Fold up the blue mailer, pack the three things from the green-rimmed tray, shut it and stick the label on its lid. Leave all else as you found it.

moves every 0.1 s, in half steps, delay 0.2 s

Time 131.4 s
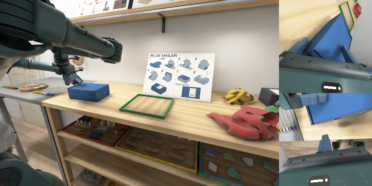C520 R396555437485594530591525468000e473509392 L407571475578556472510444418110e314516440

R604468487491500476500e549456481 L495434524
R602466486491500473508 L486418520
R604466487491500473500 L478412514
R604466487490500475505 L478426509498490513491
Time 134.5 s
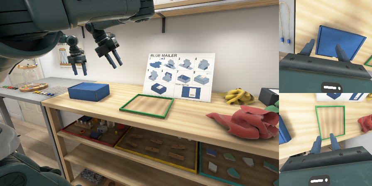C520 R475529426544589508587459472029e504474370 L400548475503600509595500468070e329475446

B498473509
B498470510
B498467512
B498465512
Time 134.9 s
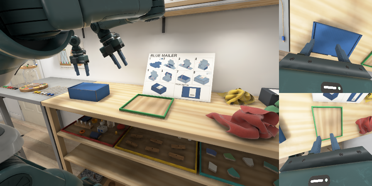C520 R482529423544589509587459474029e512474369 L406548470503600509596500471070e335475441

B498464513
B498463513
B497461514
B497460513
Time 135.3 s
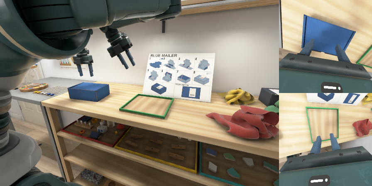C520 R492529420544589510588459477029e523474367 L414548464503600509597500474070e345475432

B497460513
B498461513
B498461514
B498462514
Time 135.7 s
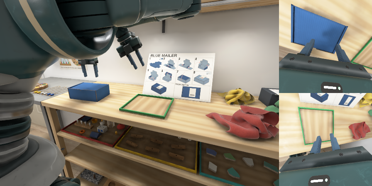C520 R505529417543589512589459481029e541474364 L426548457502600509598500478070e359475421

B498464513
B498466512
B498468511
B498470510
